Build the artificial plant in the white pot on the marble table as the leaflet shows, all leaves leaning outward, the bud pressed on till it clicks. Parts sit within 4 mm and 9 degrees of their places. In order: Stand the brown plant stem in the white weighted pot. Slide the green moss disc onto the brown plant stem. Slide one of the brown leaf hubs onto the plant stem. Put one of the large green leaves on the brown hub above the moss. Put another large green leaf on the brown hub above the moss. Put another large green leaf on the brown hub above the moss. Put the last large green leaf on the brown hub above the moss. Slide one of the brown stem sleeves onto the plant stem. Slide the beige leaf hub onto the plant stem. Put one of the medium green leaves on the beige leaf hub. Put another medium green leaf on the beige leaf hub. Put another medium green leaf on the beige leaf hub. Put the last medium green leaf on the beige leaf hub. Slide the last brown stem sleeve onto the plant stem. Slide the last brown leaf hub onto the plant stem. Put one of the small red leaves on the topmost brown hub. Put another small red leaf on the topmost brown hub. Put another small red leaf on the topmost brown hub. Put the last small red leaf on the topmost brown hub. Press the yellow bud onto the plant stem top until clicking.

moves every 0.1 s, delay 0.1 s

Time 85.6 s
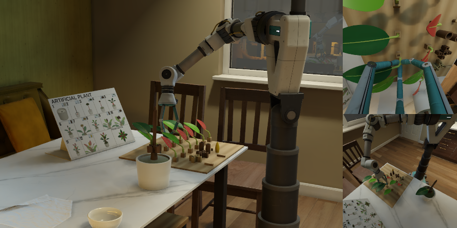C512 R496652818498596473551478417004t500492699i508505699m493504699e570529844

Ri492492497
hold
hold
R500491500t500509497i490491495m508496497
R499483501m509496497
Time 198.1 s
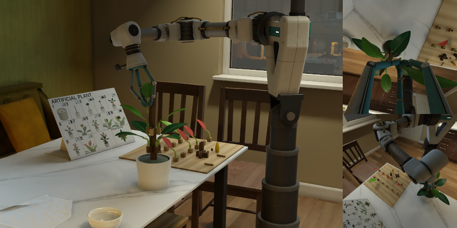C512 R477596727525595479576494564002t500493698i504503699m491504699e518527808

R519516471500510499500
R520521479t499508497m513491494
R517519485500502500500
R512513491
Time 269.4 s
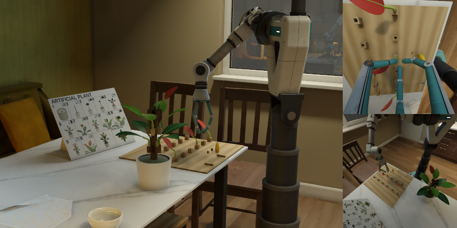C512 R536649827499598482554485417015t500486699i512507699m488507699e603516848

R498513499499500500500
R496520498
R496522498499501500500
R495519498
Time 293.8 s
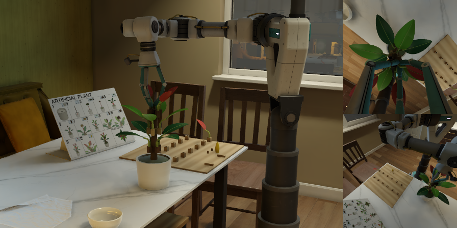C512 R483593715506600497528501596003t500492699i505503699m492505699e512525799

Rt500498500i502501500m499501500
Rt500497500i502501500m498500499
Rt500497500i502501500m498501500
hold
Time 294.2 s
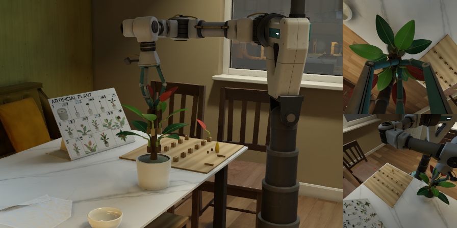C512 R483593715506600497528501596007t500489699i507504699m490506699e512525799

Ri503502500
R501499498500498501500t500499500i504502500
R501498498500495500500
R501498498501492500500m499500500
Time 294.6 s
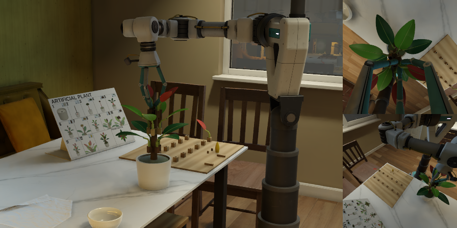C512 R483593715506600497527501596013t500487699i511506699m489507699e512525799

R501497498501491500500
R501498498502490500500
R501497498502490500500i500500501
R501497498502489500500
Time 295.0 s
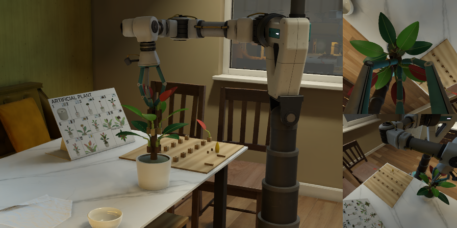C512 R483593715507600499518500598014t500487699i512507699m488507699e512525797

R501497498501489500500
R502498498501489500500
R502498498501489499500
R502498497502490500500
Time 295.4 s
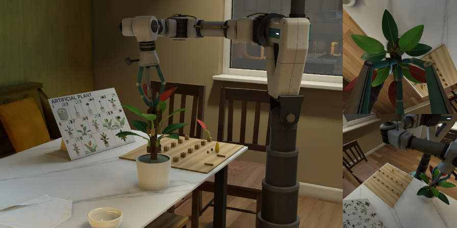C512 R483592715507600501504498600014t500487699i512507700m488507699e511524795

R501498497501492500500
R501495497501495500500
R500489496
R499482494
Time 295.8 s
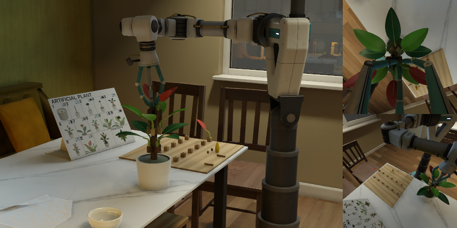C512 R483591714507600503495497600014t500487699i512507700m488507699e510523794

R498475492
R498476492
R499483495
hold
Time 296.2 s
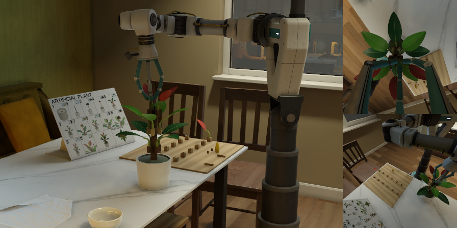C512 R482585712507600504495497600014t500487699i512507700m488507699e509521792

hold
hold
R500487498t500499501i501500500
R501475500
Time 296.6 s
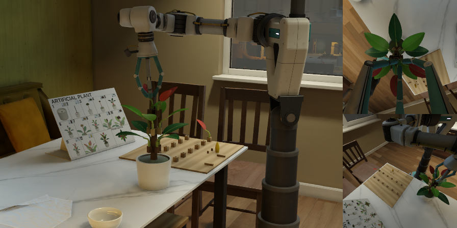C512 R481583712507600504495497600014t500487699i512507700m488507699e509520791

R506470511500499500500m499501500
R514475525500497499500
R521485543500496499500
R527492554500495499500
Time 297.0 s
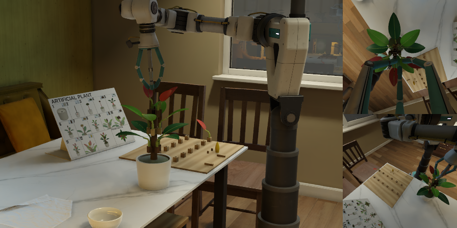C512 R484574719508600504492497600016t500486700i512507700m487507699e512517798

R530499561501494499500
R532505562501493498500e541506555
R532510562501493498500e546505554
R532514561501494498500
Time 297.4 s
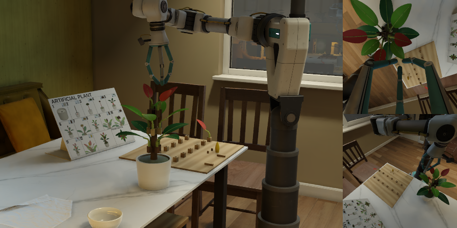C512 R494575740508600504485497599016t500486700i512507700m487507699e525518816

R531517561501494498500
R531519560501494498500
R531521559501494499500
R531523558501494499500
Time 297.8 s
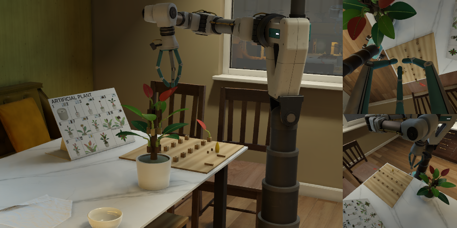C512 R504582762510599506478497597016t500486700i512507700m487507699e544522832

R530525558501494499500
R530527558501494498500
R529529557501494498500
R529531556500494498500
